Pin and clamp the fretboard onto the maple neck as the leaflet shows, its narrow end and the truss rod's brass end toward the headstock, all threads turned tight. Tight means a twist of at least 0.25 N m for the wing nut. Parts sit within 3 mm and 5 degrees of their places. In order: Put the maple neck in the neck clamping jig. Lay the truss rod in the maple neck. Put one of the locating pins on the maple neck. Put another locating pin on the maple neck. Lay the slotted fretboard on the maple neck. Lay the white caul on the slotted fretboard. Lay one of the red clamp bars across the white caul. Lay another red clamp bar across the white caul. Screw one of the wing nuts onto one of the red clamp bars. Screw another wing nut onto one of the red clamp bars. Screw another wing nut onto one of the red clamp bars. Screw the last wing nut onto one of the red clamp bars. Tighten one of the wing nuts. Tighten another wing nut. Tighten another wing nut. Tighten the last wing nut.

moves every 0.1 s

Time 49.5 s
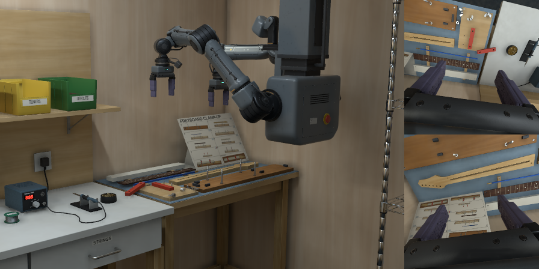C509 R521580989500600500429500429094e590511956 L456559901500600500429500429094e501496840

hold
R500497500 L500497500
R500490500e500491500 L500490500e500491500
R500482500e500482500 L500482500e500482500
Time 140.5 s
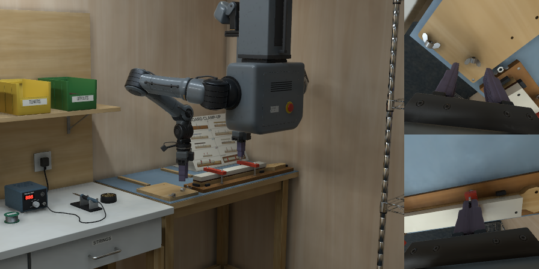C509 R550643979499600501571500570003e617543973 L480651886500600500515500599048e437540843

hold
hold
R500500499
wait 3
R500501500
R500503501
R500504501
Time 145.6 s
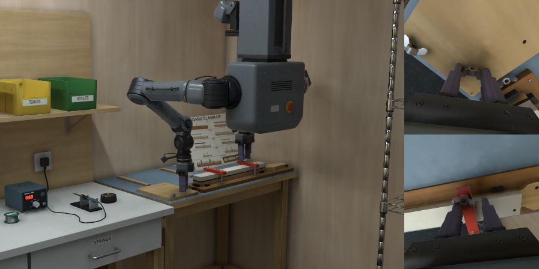C509 R555646978501600500571499570038e618544973 L481664887500600500515500599038e438549846

R485500521
R493500520
R505500518
R514499515
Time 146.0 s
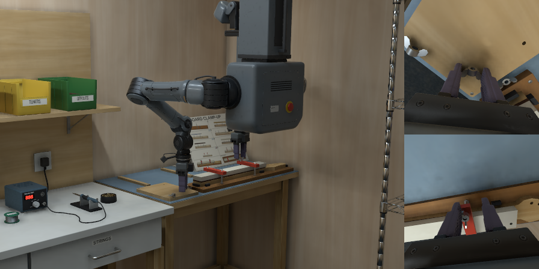C509 R550646987500600499571500571040e614544974 L480664887500600500514500599038e438549846

R519499505
R521500494
R519501485
R518501482
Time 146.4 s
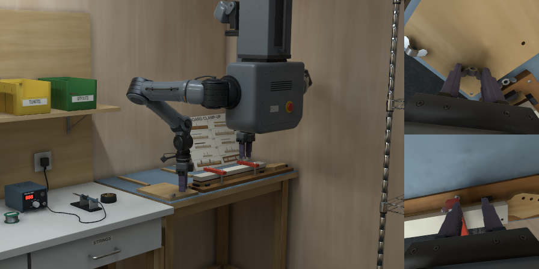C509 R556646987500600501571500570038e622545972 L480663887500600500514500599038e438549846

R508501480
R495500481
R486500487
R481500494e482496506
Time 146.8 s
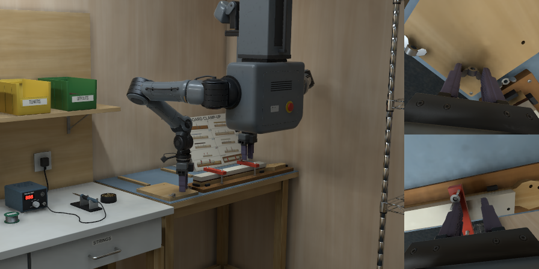C509 R558646979501600501571499570036e623545972 L481664887500600500514500599038e438549846

R478500505e480494506
R478500516
R485500520
R492499520
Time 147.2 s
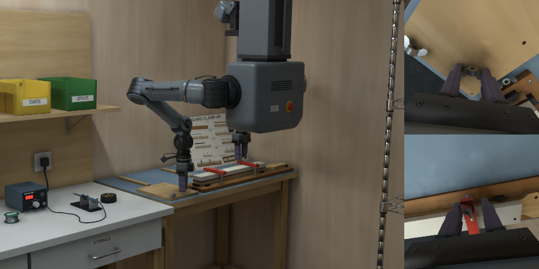C509 R550647983501600500571500571038e614544974 L480664887500600500514500599038e438549846

R503500518
R514500516
R519500505
R521500495
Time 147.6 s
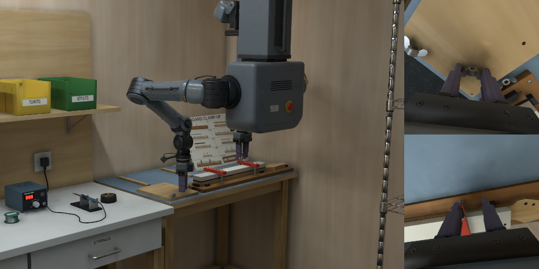C509 R553646989500600500571500570038e617544973 L480664887500600500514500599038e438549846

R519500486
R518501482
R508501480
R497500481
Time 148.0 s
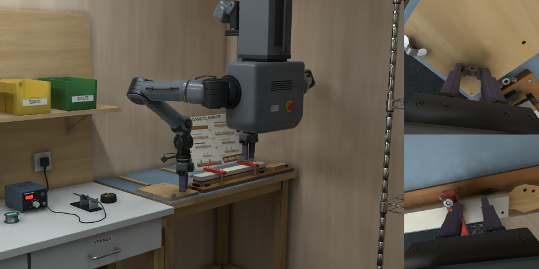C509 R560647982500600501571499570037e624545971 L481664887500600500514500599038e438549846

R487500486
R483500491
R484500496
hold
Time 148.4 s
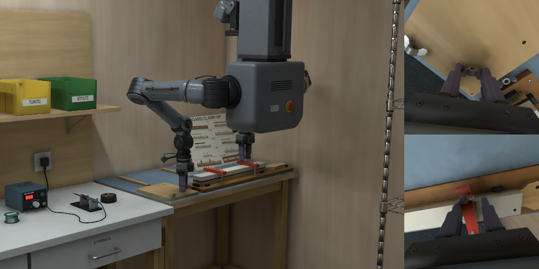C509 R555647978501600500571499570037e619545972 L480664887500600500514500599038e438549846

hold
hold
R502499499 L499490500
R505496498 L500478501500498498500
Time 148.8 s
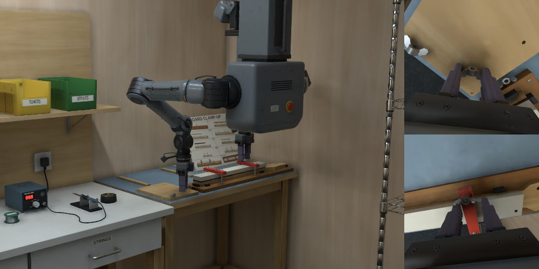C509 R555646978500600500571500570038e620545972 L480662887500600500514500599038e438548845

R505489498 L506470508503490491500
R500483497499500501476 L514468516505480482500
R488482487496500504500e502491499 L519472524508470473500e480507455
R476485474494500506500 L522477530510464468500e482520450
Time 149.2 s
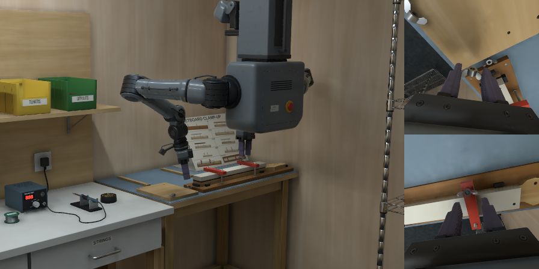C509 R554640975498600498571503570038e623542972 L486649893523597512484492598038e432546832

R468490464492500508500 L521479531511463467500e486530449
R465494460490500510500 L519481530510465468500e492535455
R463496459489500511500 L514485523508472475500e496528464
R462496459489500511500 L508489516506481484500
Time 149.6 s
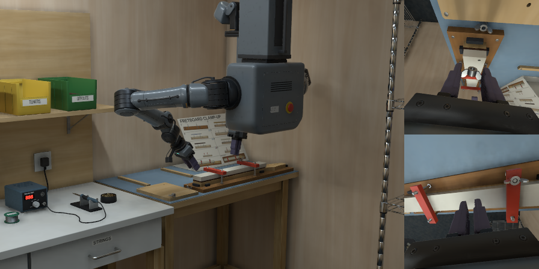C509 R539637958484597484569523568014e619543973 L493641906549576543436497577038e428559814

R462496458489500511500 L504495508503490491500
R462496458489500511500e486506503 L502499503
R462495458489500511500e484505503
R462495459490500511500
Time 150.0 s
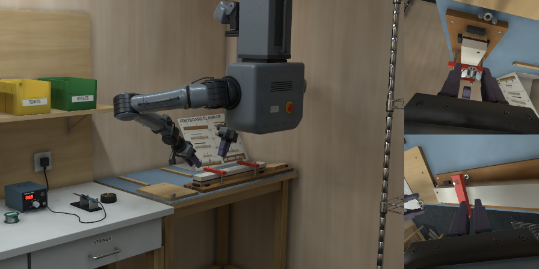C509 R522635939469590468564544563014e612546974 L494639908550571550429501571038e428561811

R462495459490500511500
R463495459489500512500
R465495462490500511500
R469496466491500509500
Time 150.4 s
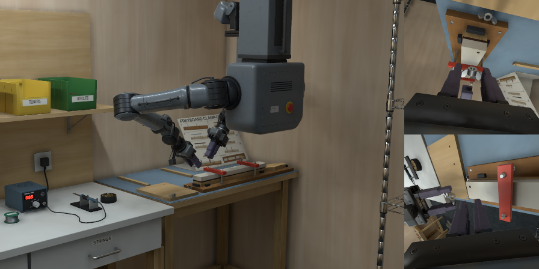C509 R506633921456578455555563555014e604552975 L494639908550571550429501571038e428561811

R476496475494500507500e484511500
R485498484496500505500e490505500
R493499493 L500500500
R498500498499500501500
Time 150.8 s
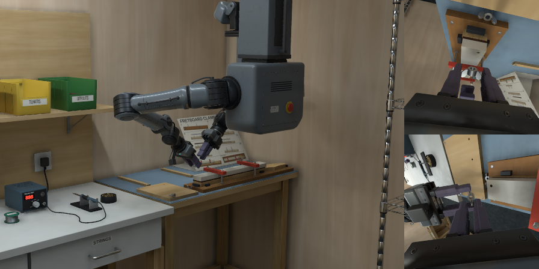C509 R499631913451571450550570550014e599555975 L494639908550571550429501571038e428561811

hold
hold
R497505497500501500500
R493510493499502500500
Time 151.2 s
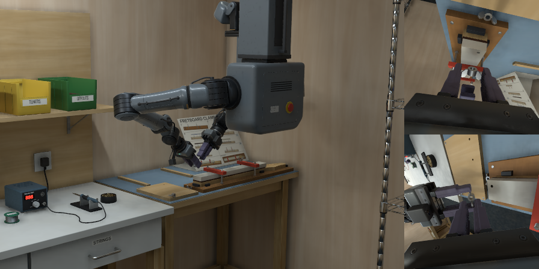C509 R499632912450571450550570550014e598556975 L494639908550571550429501571038e428561811

R491512491499502501500
R492511492499502501500
R493510493
R494507495
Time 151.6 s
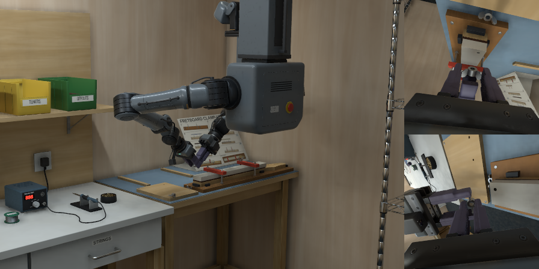C509 R495636909448570450551572547014e594560974 L494639908550571550429501571038e428561811

R497504497
hold
hold
R500500500500500500486
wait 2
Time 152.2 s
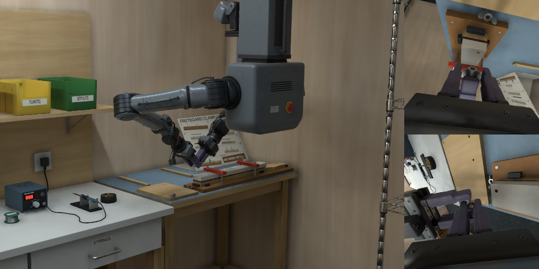C509 R494638908448570450551572547014e593561974 L494639908550571550429501571038e428561811

hold
hold
hold
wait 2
L500500500501500500510
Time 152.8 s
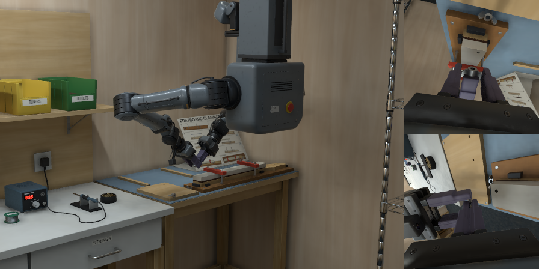C509 R494638908448570450551572548003e593561974 L494639908550571550429501571038e428561811

hold
hold
hold
hold
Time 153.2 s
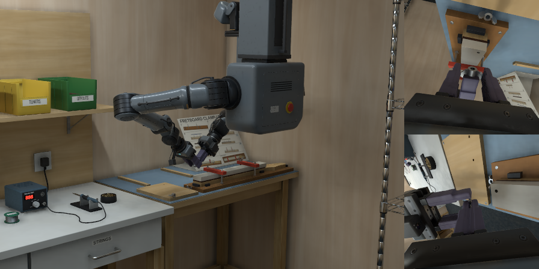C509 R494638908448570450551572548003e593561974 L494639908551570550429500571041e428562811

hold
L498497498
L494491494
L492494493496501504500
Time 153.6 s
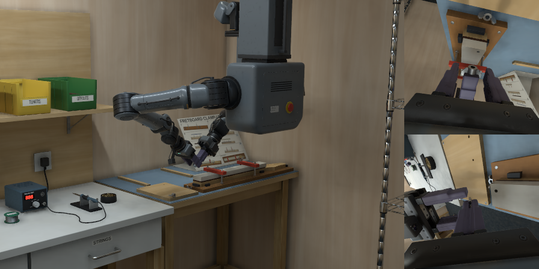C509 R494638908448570450551572547003e593561974 L494638907550570550429500571048e428561808

L495505497490502512500
R504499504501500499500 L497516501482504520500
R511499508503500497500 L495523501475505528500
R518498512504500496500 L493524501472506533497e534490592
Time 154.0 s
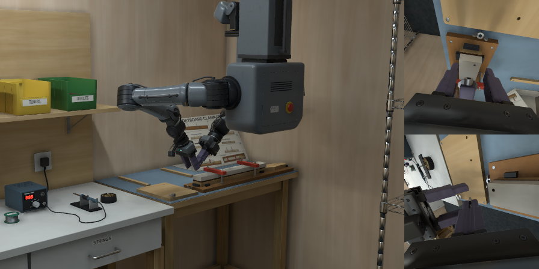C509 R495638909449571451552571548003e594560974 L491642906535588532432500574048e431553830

R526497516505500495500 L493521501473506532500e547500589
R531497520506500493500 L495518500474505530500e560497585
R536497524508499492500 L495513500478504526500e562489570
R542497528509499491500 L496509500483503520500e557487552
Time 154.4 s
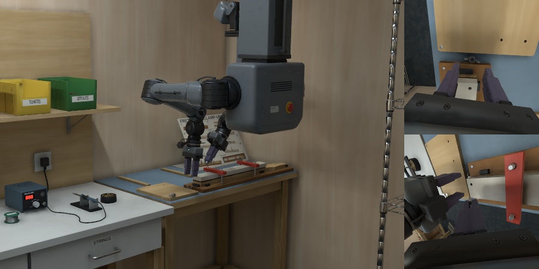C509 R507637917456579458557561554003e604553975 L488651906492599492439501579045e453551865

R545496529509500490500 L497504500490502512500e538489530
R545495531509500489500 L499501501
R546498531510499489500
R547500530510499489500
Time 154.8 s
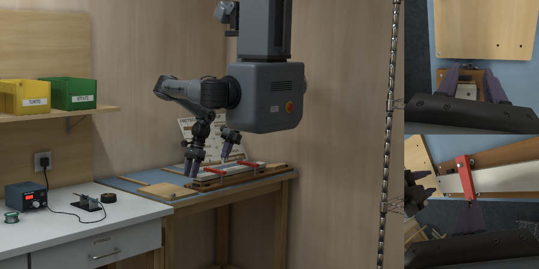C509 R530635932470591471566541563003e617547973 L487653906478595480440503580045e463548873

R547502531510499489500e524491493
R546504531510499489500e522493493
R546504531509500490500e522497490
R546505531509500490500
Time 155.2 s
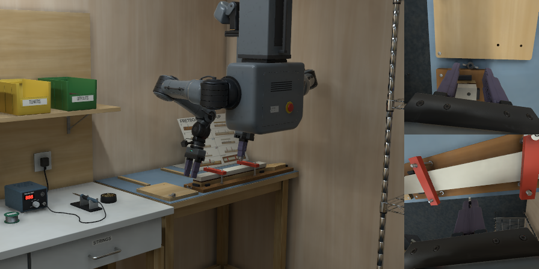C509 R547636944483597483570524568003e629544969 L487653906478595480440503580045e463548873

R544504530509499490500
R540503527509499490500
R531503521507500492500
R521502514505500495500
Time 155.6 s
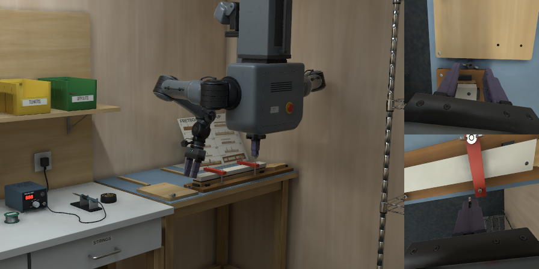C509 R566637957497600496571505570003e637546966 L487653906478595480440503580045e463548873

R511501508
hold
hold
hold
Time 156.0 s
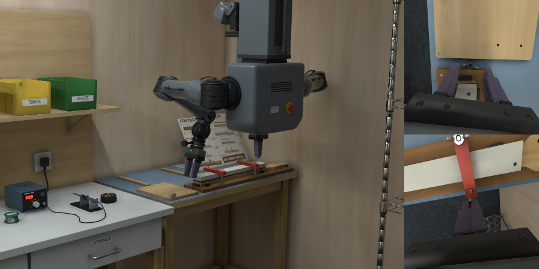C509 R570638960500600499571501570003e639546965 L487653906478595480440503580045e463548873

R496505505
R492509508
R492510507
R496510504501500500500
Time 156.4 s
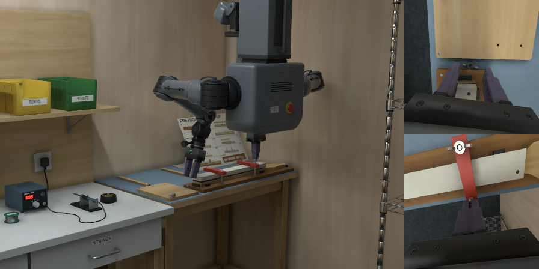C509 R567642963500600499571501570003e635546967 L487653906478595480440503580045e463548873

R498506502
hold
R500500500
hold
hold
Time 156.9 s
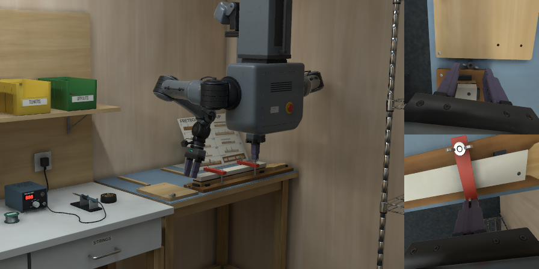C509 R567643963500600500571500570003e635547967 L487653906478595480440503580045e463548873

R500502500
R500504500
R500504500
R500504500
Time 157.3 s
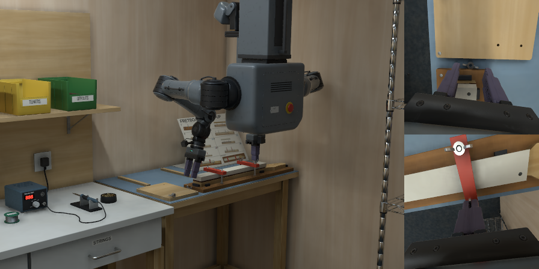C509 R567644963500600500571500570003e634547967 L487653906478595480440503580045e463548873

hold
R500502500
hold
hold
R500500500
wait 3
R500500500500500500535 L498510498501499500500e500501500
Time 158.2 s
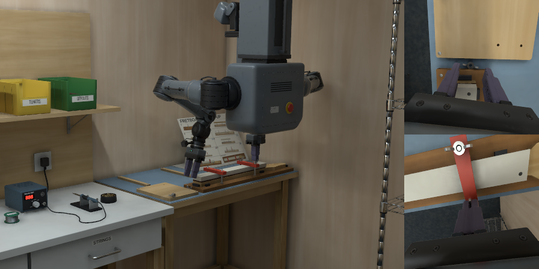C509 R567644963500600500571500570003e634547967 L487653906478596481440502580045e463548873

R500501501 L495519495501498499500e499501501
R499503506 L495521494e500505500
R499505513 L495519496501499499500
R498506521 L497512499
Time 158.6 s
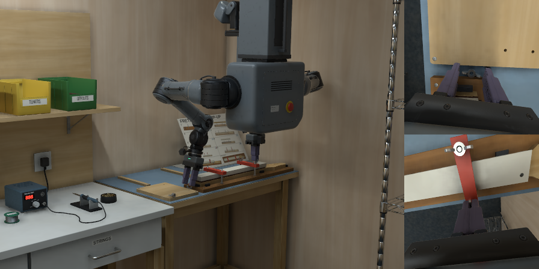C509 R566645963500600497571502571004e634546967 L485662903479596481439503579045e462551872

R499504528
R506504533504501500500
R500498503500500500500 L500499505
R498497480498499499475
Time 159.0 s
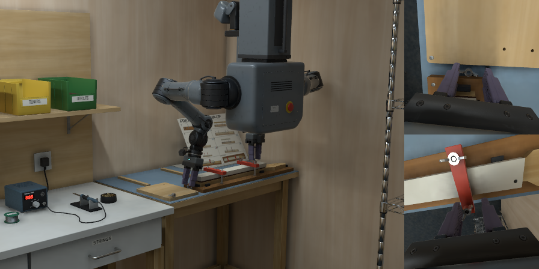C509 R566644964500600494570504571038e634547968 L485662904480596481439502579045e462552872

hold
R500499502501500500500
hold
R500500500
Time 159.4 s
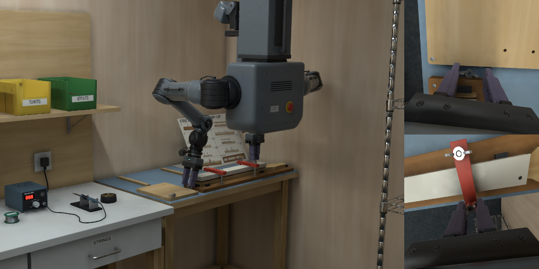C509 R566644965500600496570503571014e633547968 L485662904480596481439502579045e462552872

hold
hold
R501501499500500500532
L500500500
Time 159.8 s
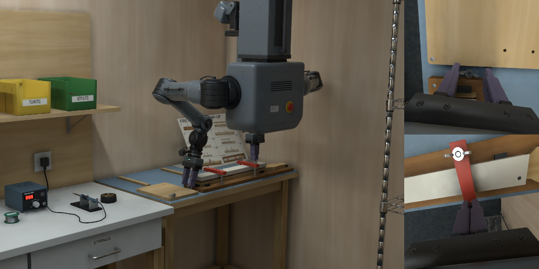C509 R566644965500600496571503571006e633547968 L485662904480596481439502579045e462551872

hold
hold
hold
hold
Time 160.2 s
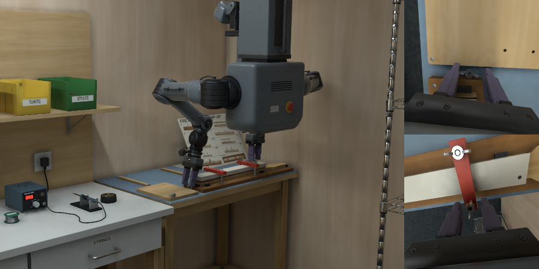C509 R566644964500600496571503571037e634547968 L485662904480596481439502579045e462551872

hold
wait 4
L501501498500501500500
L501502497
L500504498
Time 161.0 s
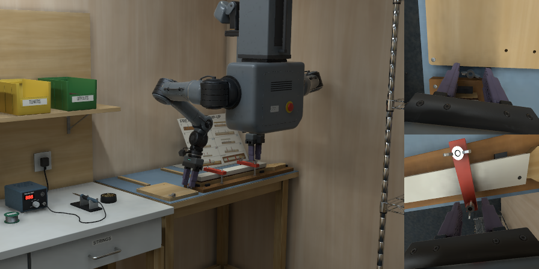C509 R566644964500600496571503571038e634547968 L485663903479596482439502579045e462552872

L499504499
L499504499
L499504499
hold
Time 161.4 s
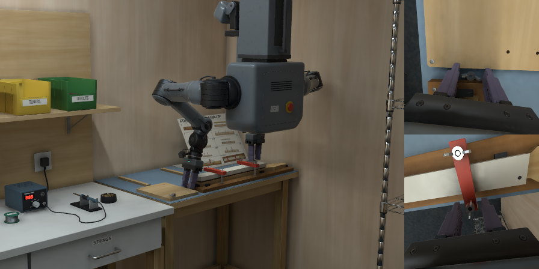C509 R566644964500600496571503571038e634547968 L485664903479596482439502579045e462553872

hold
hold
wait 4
R500503502502500500500 L500500499500500500460
R500505505504501500500 L500500499501500500460
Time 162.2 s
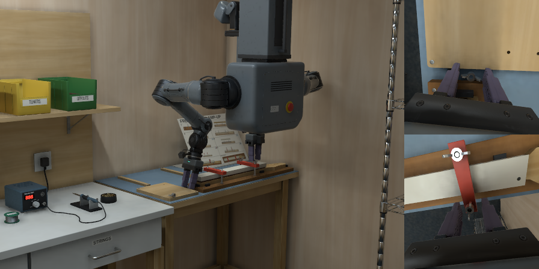C509 R566645965500600497571502571038e633547968 L485665903479596482439502579045e462553872

R500504511503501500500 L500500500500500500460
R500502518
R507500517
R516500514 L500500501501500500462
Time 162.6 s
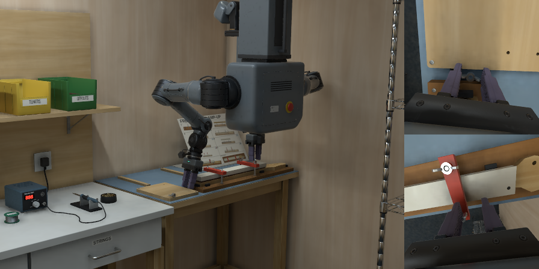C509 R568646971500600499571501570039e634547967 L485665903479596482439502579038e462553872

R519500501
R520500491
R520501483500499499500
R515501480
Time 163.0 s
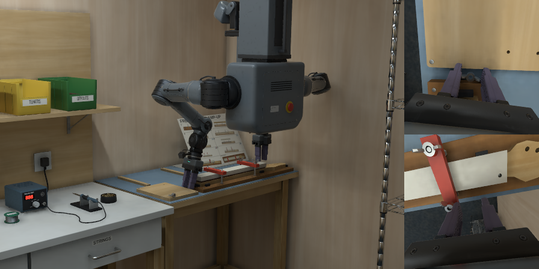C509 R576646968500600500571500570038e642548963 L485665903479596482439502579038e461553872

R504500480
R493500482
R485500489
R481501496e479495513
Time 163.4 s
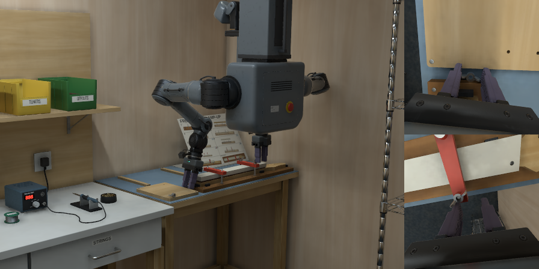C509 R573646962501600500571499570037e641549964 L485665903479596482439502579038e462553872

R479500507e479494512
R480500516e482496509
R486500520e488497506
R494499520
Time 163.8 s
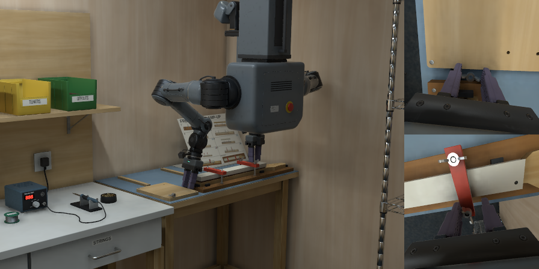C509 R566646967500600500571500571038e633547968 L485665903479596482439502579038e461553871

R505499517
R515500515
R520500504
R521500493
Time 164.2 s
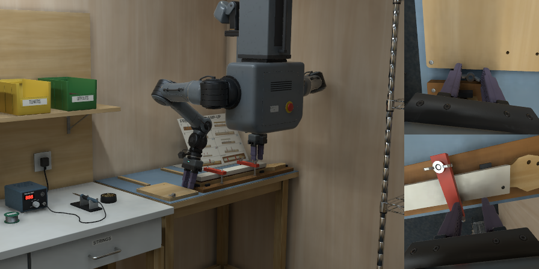C509 R571646972499600501571500570038e637547966 L484665903479596482439501579038e461553871

R521501483
R516501481
R506500480
R495500482
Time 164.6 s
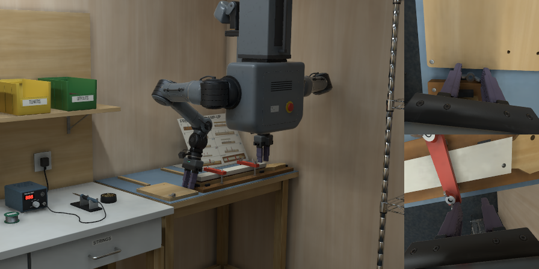C509 R577646965500600500571500570038e644548962 L485665903479596482439502579038e461553872

R486500488
R481501495
R479500505
R480500515
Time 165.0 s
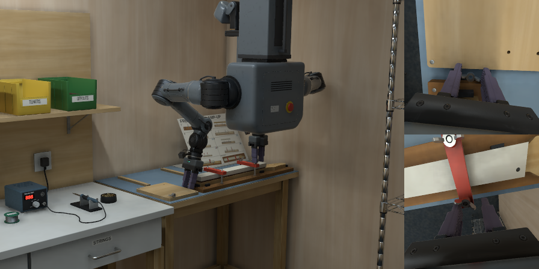C509 R570646962501600500571499571037e636548966 L485665903479596482439502579038e462553872

R485500520
R492500521
R504500518e504497498
R514500515e514498494
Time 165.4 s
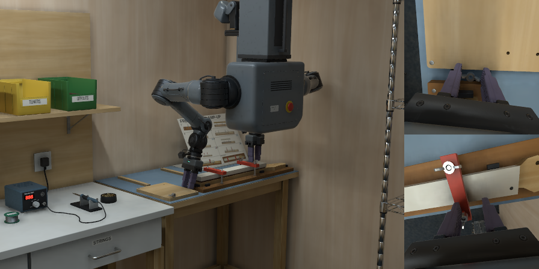C509 R567646971500600499571501571040e633547968 L485665902479596482439502579038e461553871

R520500505e519501491
R521500494e521502490
R521500484
R516500481
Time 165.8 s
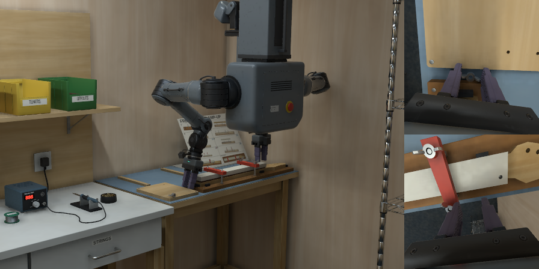C509 R575646968500600500571500570038e641548964 L485665903479596482439502579038e461553872

R507501480
R496501481
R486500487
R481500494
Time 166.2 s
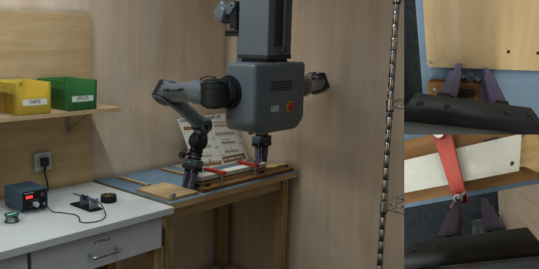C509 R573646962501600500571499570037e641548964 L485665903479596482439502579038e462553872

R479500505
R480500515
R485500519
R491500521
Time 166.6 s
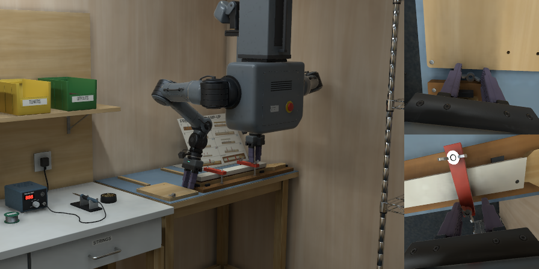C509 R566647967500600500571500571039e633547968 L485665903479596482439502579038e462553871

R503500518
R514500515
R519500506
R521500495
